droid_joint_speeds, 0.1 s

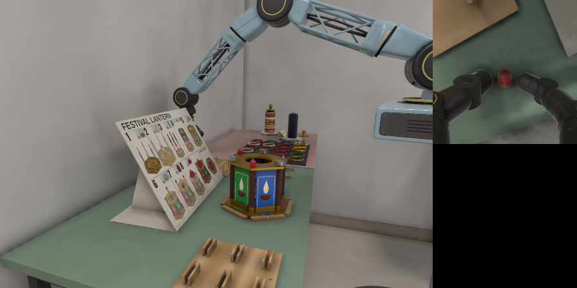R joints -10 61 2 75 -3 43 -61, 854 153 23, 0 0 -100, 29 96 0, 26, tips 0 -26 176, 30 121 160, 0 23 178, -30 123 158. Torso joints 564. Camera 108 1027 357, 55 -81 -21, -83 -57 0

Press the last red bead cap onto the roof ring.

[0.00, 0.00, 0.00, 0.00, 0.00, 0.00, 0.00, 0.89, 0.000, 0.010, 0.000, 0.000, 0.000, 0.000, 0.000, -0.010, 0.000, 0.000, 0.000, 0.000, 0.000]
